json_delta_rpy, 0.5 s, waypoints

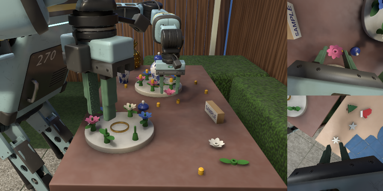R 483 -380 281, 0 0 -100, 94 -35 0, 27. L 489 179 94, 1 0 -100, -97 -25 -1, 49. Base. Camera 657 -695 461, -28 87 -40, 95 30 -1

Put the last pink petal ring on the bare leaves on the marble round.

{"right": {"position": {"x": 0.0, "y": 0.0, "z": 0.5}}, "left": {"position": {"x": -78.1, "y": -180.2, "z": 8.1}, "rotation": {"roll": -0.4, "pitch": 0.4, "yaw": 14.3}, "grip": 0.42}}
